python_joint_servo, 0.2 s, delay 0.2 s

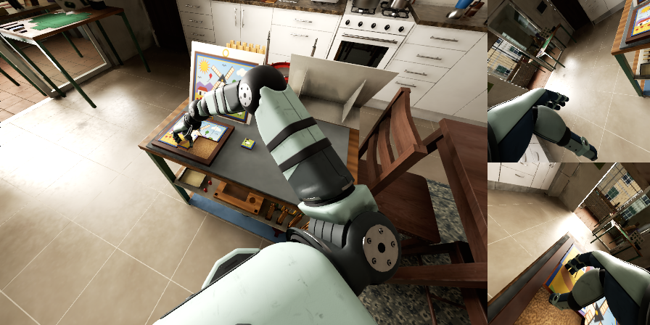R joints 118 1 13 70 -13 -19 -25, 638 -54 57, -6 9 -99, 81 59 0, 45, tips 13 10 105, 20 68 105, 5 68 105, -8 36 47. L joints 170 63 37 111 75 -8 -42, 453 380 261, 0 0 -100, -99 -15 0, 81, tips 13 10 103, 18 -89 104, 3 -89 105, -11 -90 102. Torso joints 633. Base. Head -30 55. Camera 117 -34 575, 49 -29 -82, -50 -87 0
right.servo_j([2.054, 0.024, 0.235, 1.227, -0.222, -0.326, -0.431])
right.gripper.move(0.045)
right.move_thumb(0.013, 0.010, 0.105)
right.move_index(0.020, 0.068, 0.105)
right.move_middle(0.005, 0.068, 0.105)
right.move_ring(-0.008, 0.036, 0.047)
left.servo_j([2.975, 1.100, 0.645, 1.944, 1.312, -0.144, -0.737])
left.gripper.move(0.081)
left.move_thumb(0.013, 0.010, 0.103)
left.move_index(0.018, -0.089, 0.104)
left.move_middle(0.003, -0.089, 0.105)
left.move_ring(-0.011, -0.090, 0.102)
torso.move(0.633)
base.move(0.000, 0.000, 0.000)
head.move(-0.525, 0.960)

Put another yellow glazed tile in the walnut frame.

right.servo_j([2.023, 0.015, 0.228, 1.187, -0.214, -0.357, -0.429])
right.gripper.move(0.030)
right.move_thumb(0.014, 0.024, 0.103)
right.move_index(0.020, 0.061, 0.105)
right.move_middle(0.006, 0.061, 0.104)
